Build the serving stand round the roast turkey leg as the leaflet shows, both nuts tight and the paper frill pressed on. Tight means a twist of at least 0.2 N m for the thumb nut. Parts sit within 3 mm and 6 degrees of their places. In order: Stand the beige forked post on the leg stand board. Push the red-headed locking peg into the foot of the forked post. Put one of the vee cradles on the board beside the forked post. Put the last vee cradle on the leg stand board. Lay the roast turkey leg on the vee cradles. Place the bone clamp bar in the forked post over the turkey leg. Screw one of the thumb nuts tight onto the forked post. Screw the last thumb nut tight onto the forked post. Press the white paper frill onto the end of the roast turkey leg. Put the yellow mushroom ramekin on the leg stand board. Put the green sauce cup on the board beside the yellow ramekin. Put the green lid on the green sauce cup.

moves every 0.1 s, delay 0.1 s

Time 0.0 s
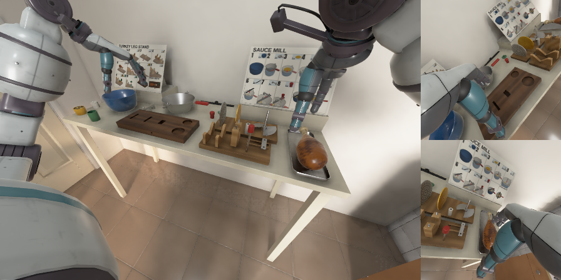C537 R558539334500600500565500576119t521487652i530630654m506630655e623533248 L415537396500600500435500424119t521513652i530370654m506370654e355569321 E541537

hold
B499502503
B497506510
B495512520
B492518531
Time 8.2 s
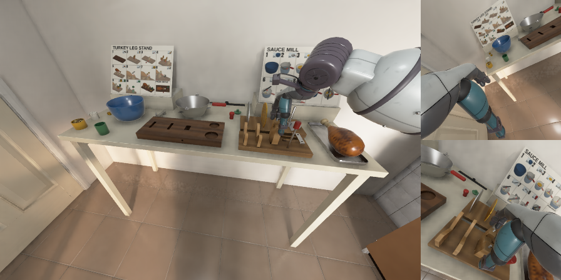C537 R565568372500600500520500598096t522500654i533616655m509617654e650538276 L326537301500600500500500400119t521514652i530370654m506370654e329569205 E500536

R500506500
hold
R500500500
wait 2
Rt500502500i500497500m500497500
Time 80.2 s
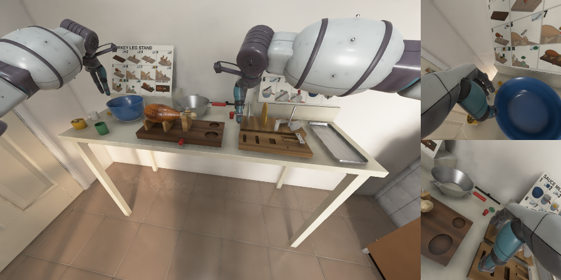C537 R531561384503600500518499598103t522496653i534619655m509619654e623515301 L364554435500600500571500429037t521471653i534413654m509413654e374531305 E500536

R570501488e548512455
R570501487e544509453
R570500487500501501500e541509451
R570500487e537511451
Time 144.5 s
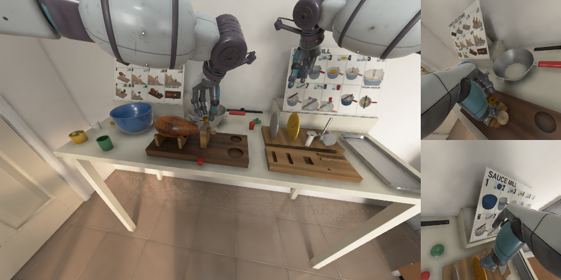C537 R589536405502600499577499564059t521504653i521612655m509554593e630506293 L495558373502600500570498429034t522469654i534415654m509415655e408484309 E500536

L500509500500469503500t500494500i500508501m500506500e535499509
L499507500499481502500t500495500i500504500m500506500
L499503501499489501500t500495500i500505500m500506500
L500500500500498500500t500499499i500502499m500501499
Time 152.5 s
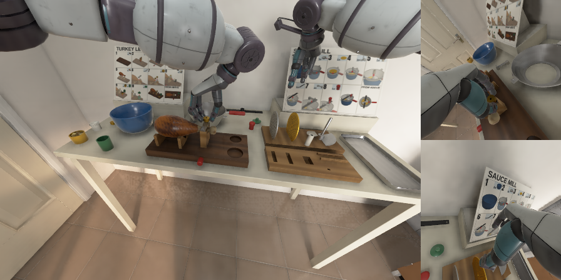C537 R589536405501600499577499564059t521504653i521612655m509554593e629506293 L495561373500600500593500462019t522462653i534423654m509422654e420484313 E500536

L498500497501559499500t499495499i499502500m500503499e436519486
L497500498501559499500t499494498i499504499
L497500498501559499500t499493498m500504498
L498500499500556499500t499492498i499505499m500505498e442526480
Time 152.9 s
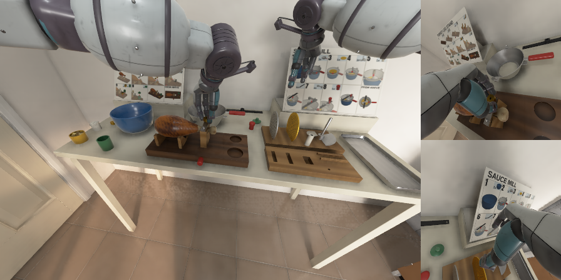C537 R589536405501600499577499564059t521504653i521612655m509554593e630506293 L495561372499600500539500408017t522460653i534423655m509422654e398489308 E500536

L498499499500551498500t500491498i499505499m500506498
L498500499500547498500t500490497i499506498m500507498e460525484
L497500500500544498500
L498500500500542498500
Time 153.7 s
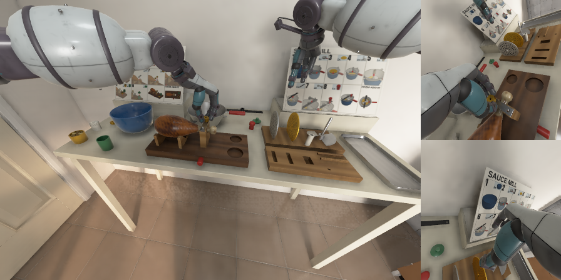C537 R589536405501600499577499564059t521504653i521612655m509554593e630506293 L494561372499600500423499437016t522460652i533424654m509423654e374508300 E500536

L498500502499541499500e512529516
L499500502499544499500
L500500502499546500500e528524523
L500500502499550500500e540518528
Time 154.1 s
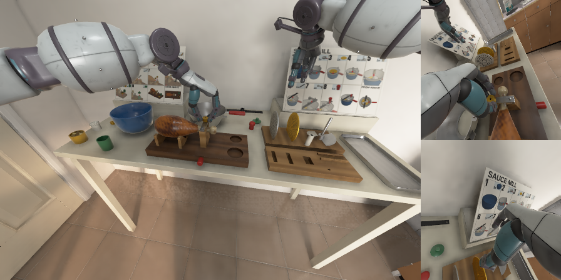C537 R589536405501600499577499564059t521504653i521612655m509554593e630506293 L493561372500600501401500488016t522460652i533424654m509423654e377520306 E500536

L501500502499555501500
L502500502499558501500e558506530
L502500502499559501500e562496527
L502499502500560502500e565489524
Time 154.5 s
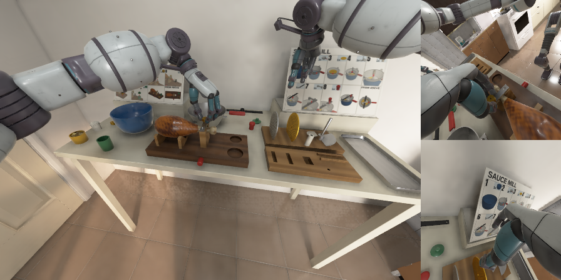C537 R589536405502600499577499564059t521504653i521612655m509554593e630506293 L493561373501600501418500557016t522460652i533424654m509423654e395526317 E500536

L502499501500559502500t499490497e563488520
L503499500500552502500e551470510
Re500500500 L503499499500543502500e542446501
L501498500500538502500e538433493
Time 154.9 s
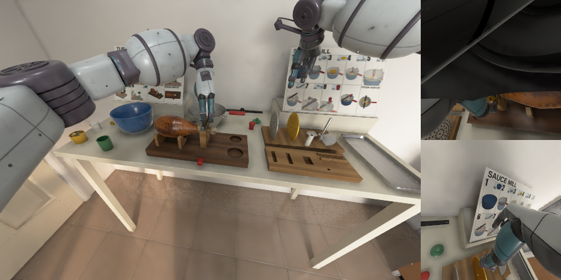C537 R589536405501600499577499564059t521504653i521612655m509554593e630506293 L494561373502600500483500598016t522460652i533424654m509423654e416520324 E500536

L499498499500530502500t499495499i500502500m500503499e532445492
L499498500500518502500t500499500i500501500m500501500e521468494
L499498501501508501500t500501500i500499500m500499500
hold
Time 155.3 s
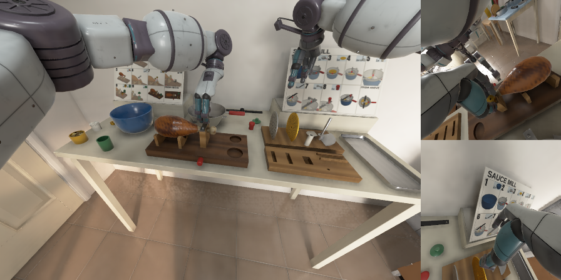C537 R589536405501600499577499564059t521504653i521612655m509554593e629506293 L494561373501600499524500597018t522461653i534424654m509422655e428500322 E500536

Li500499500m500499500
L500500499t500501500i500498500m500499500
Lt500505500i500495500m500495499
Lt500508500i500494500m500494499
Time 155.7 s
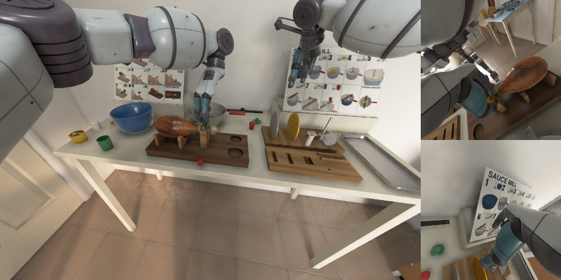C537 R589536405501600499577499564059t521504653i521612655m509554593e630506293 L494561373500600500526500597021t522463653i534422654m509421655e429499321 E500536

Li500495500
L500499501500496500500t500503500
L500496501500477500500i500498500e490498498
L499492501500456500500e474496494
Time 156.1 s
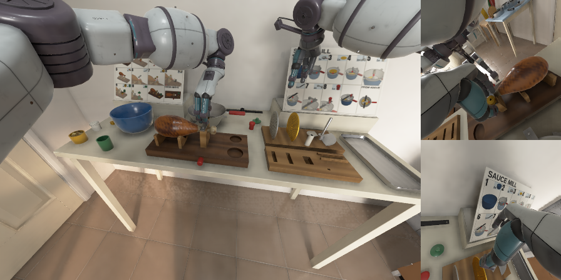C537 R589536405501600499577499564059t521504653i521612655m509554593e630506293 L494560373500600500524500597034t522470653i534416654m509415654e428499321 E500536

L497491500500445500500e461491489
L496493499499443499500e449496486
L498496498499443498500e437512485
L498498498500443498500e434514482
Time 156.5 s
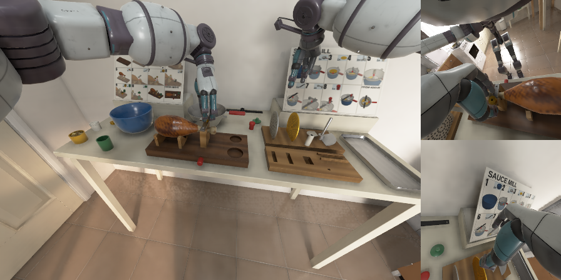C537 R589536405501600499577499564059t522504653i521612655m509554593e630506293 L494558374498600501459499591035t522470653i534415654m509415654e416497318 E500537

L498499499500442498500e437499473
L499498498501442498500
L501498497501443497500e453473463
L501498496501446497500e467462462
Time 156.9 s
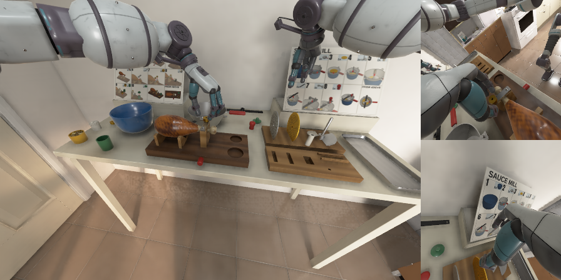C537 R589536405501600499577499564059t521504653i521612655m509554593e630506293 L493558373497600500406498535035t522470653i534415654m509415654e393496308 E500537

L501498498501453497500e482456465
L501499498501463498500
L501499499501471499500
L500500499501474499500
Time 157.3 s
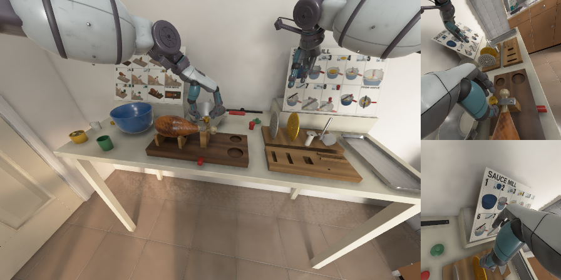C537 R589535405501600499577499564059t521504653i521612655m509554593e630506293 L494557372499600499404499471035t522470653i534415654m509415654e385481296 E500536

L500500499501475500500e510468483
L500500498501474500500e505482489
L501500499500474500500e499495495
L501500500500474500500e498499498
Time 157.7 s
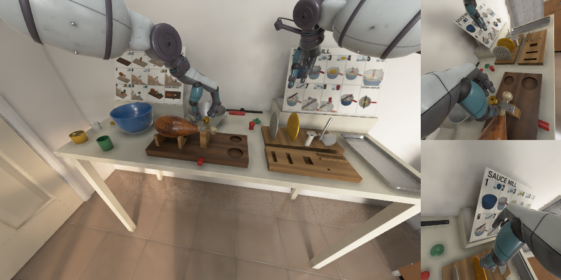C537 R589536405501600499577499564059t521504653i521612655m509554593e630506293 L494558372500600499421499439035t522470653i534415654m509415654e388469289 E500536

L501500500501474500500e502498500
L502500499501472501500e506496501
L502500499501468501500e511496504
L502500500501465501500e513501510
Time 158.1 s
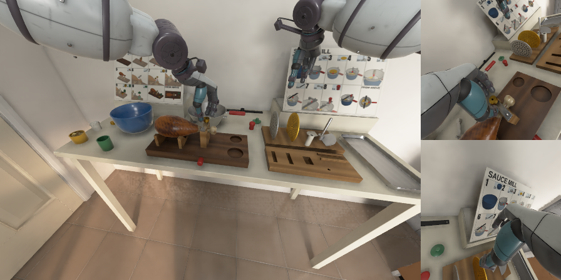C537 R589536405501600499577499564059t521504653i521612655m509554593e630506293 L494558372500600499448499414035t522470653i534415654m509415654e388469289 E500537

L502500501501461500500e514510517
L502501501500454501500e519521528
L502501501500447501500e527532538
L502500502500443501500e535540544
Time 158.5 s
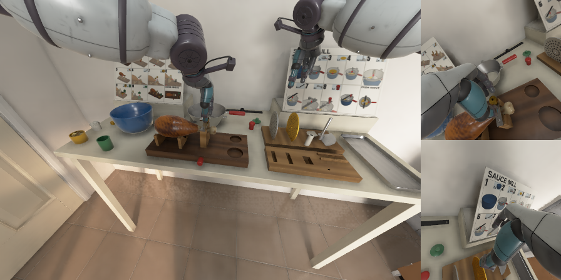C537 R589536405501600499577499564059t521504653i521612655m509554593e630506293 L495558372501600500500500400035t522470653i534415654m509415654e393473296 E500536

L502502501500442502500e547531540
L502504501499441502500e556513530
L502505501499444502500t500499500i500501500m500501500e559497519
L501508501499456502500t500495500i500504500m500505500e547497513
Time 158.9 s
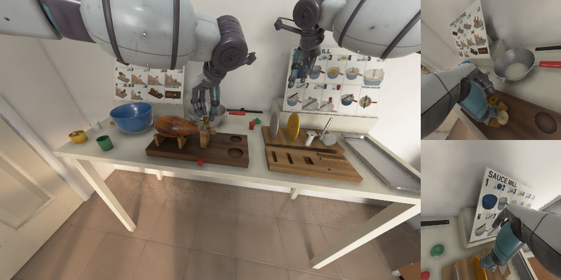C537 R589536405502600499577499564059t521504653i521612655m509554593e630506293 L495558372502600500571499430035t522470653i534415654m509415654e408484309 E500536

L500509500499470502500t500492500i500508500m500508500e532501509
L499507500499482502500m500502500e520504507
L499503500499491501500t500498500i500501500m500501500
L500500500500499501500t500495499i500501499m499502499
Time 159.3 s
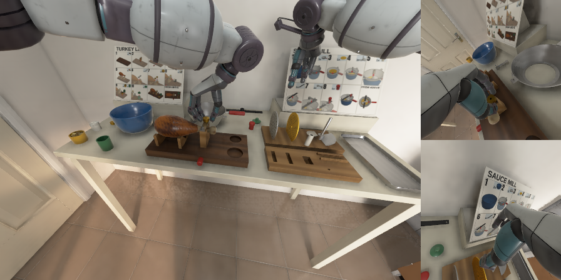C537 R589536405501600499577499564059t521504653i521612655m509554593e630506293 L495561373501600500596499471021t522463653i534422654m509420654e422484314 E500536

L500500499500509501500t500494498m499503499
L501499499500529500500t500492498i499503499m500505499
L500499499500548500500i499504500e458496486
L499499497500558500500t500493498i499505499e444507485
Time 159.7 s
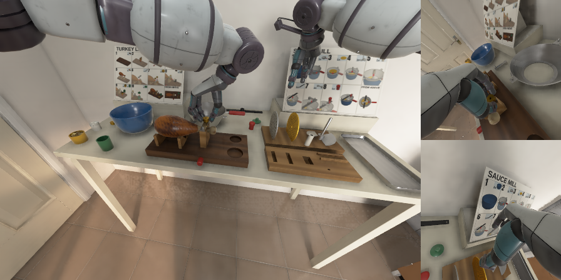C537 R589536405501600499577499564059t521504653i521612655m509554593e629506293 L495561373500600500591500458018t522460652i534421654m509422654e419484313 E500536

L498499497500559499500t500492498m500504498e435522486
L498500498500558499500
L498500499500558498500t500491498i500505499m499505498e437526480
L498500498501555498500
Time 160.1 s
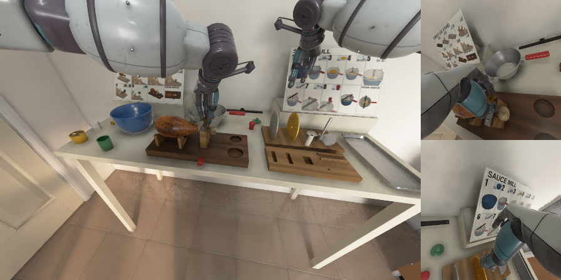C537 R589536405501600499577499564059t521504653i521612655m509554593e630506293 L495561372499600499533500406017t522460652i533423654m509422654e397490308 E500536

L498499499500551498500
L498500499500547498500e463527486
L498500501500543498500
L498500501500540498500
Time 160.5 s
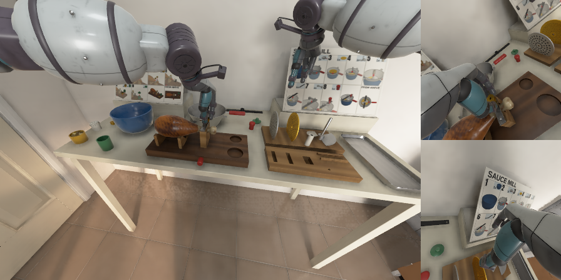C537 R589536405501600499577499564059t521504653i521612655m509554593e630506293 L495561372498600500463499407017t522460652i534423654m508422654e379500301 E500536

L498500501500539498500t499491498i499506499m500506499e487526499
L498500501499539499500
L498500501499539499500
L499500501499540499500e507530513
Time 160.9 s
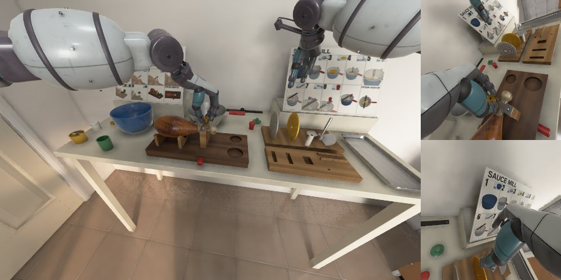C537 R589536405501600499577499564059t521504653i521612655m509554593e630506293 L494561372499600501420500440016t522460653i534423655m508423654e373509301 E500536

L499501502499542499500
L499500502499544500500e523524521
L499500502499547500500
L500500502499552500500e542515528
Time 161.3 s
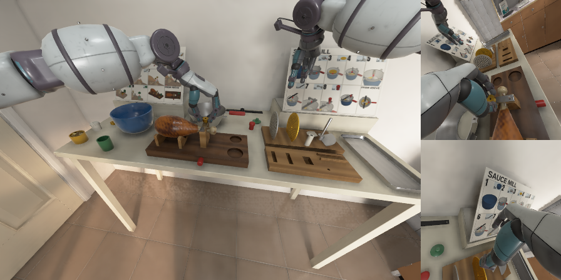C537 R589536405502600499577499564059t521504653i521612655m509554593e630506293 L493561373500600501400500492016t522460653i534423655m508423654e378521307 E500536

L501500502499556501500
L502500502499558501500e559502529
L503500501499559501500e565495528
L502500501500560502500
